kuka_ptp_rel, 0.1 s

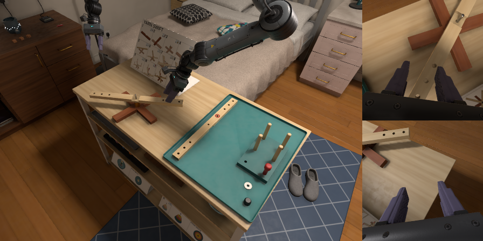R joints 38 88 -85 117 -11 -6 -116, 386 -362 185, 49 37 -79, 60 -80 0, 56. L joints 60 58 -113 118 -13 -36 -100, 373 174 126, 40 -31 -86, -62 -78 0, 49. Torso joints 590. Base. Camera 948 739 825, -52 -44 -74, -64 76 0

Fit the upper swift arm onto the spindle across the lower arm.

L: PTP_REL {A1 -1.71, A2 2.86, A3 -0.58, A4 1.05, A5 3.49, A6 -0.98, A7 -0.58}
